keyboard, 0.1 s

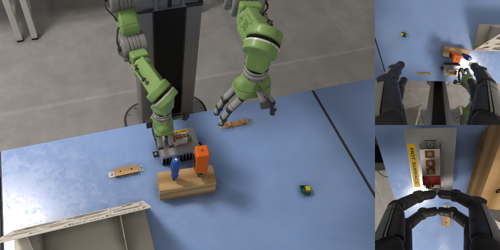R -30 1224 823, 0 100 0, 28 0 -96, 3, tips 18 -10 131, 18 9 131, -18 7 130, -18 -7 130. L 200 899 710, 0 100 0, -96 0 -28, 126, tips 18 74 147, 18 -74 147, -18 -74 147, -18 74 147. Base. Camera 1319, 4 81 59, 100 -5 0

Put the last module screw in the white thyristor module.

R> f3 x3
